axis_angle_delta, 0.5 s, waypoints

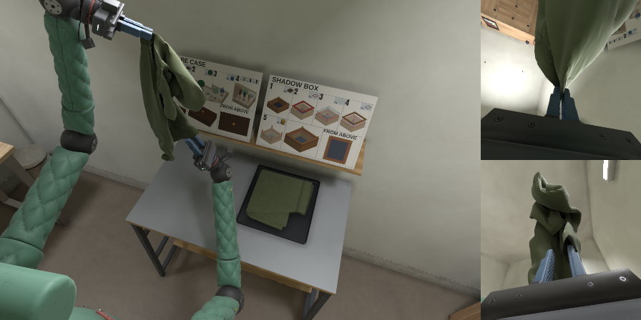R 751 -28 1313, -8 50 86, 99 15 0, 26. L 736 37 1702, 30 -86 -42, 95 33 0, 5. Base. Camera 86 -432 2101, 61 20 -77, 31 -95 1

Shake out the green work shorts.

right position: -0.1 0.8 1.4
left position: 0.0 0.0 0.1; rotation: -0.89 -0.30 0.35 0.1; gripper: 0.4
